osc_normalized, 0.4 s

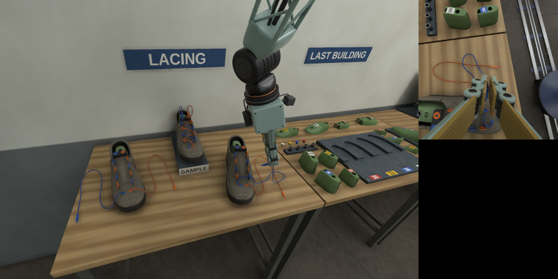R 721 -187 169, -5 -34 -94, -96 28 -5, 5. Camera 305 176 585, 79 -25 -56, -28 -96 3

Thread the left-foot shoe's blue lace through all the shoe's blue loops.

[0.136, 0.306, -0.093, -0.095, 0.030, -0.400, 1.00]
